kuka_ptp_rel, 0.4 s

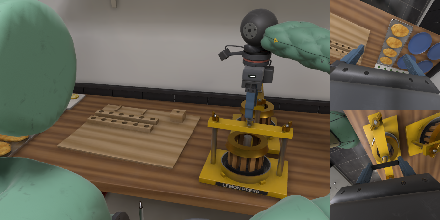R joints 113 67 -94 119 -74 100 -24, 629 -354 219, 0 0 -100, 98 -22 0, 69. L joints 117 61 -92 105 108 -107 47, 697 376 317, 0 0 -100, 0 100 0, 110. Torso joints 551. Camera -158 -247 582, 89 14 -43, 15 -99 -2

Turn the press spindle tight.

R: PTP_REL {A1 0.50, A2 -0.02, A3 -0.70, A4 -0.14, A5 0.15, A6 -0.27, A7 3.44}
R: GRIP(82.1)
L: PTP_REL {A1 -0.04, A2 -0.05, A3 -0.02, A4 -0.08, A5 -0.02, A6 0.02, A7 -0.04}
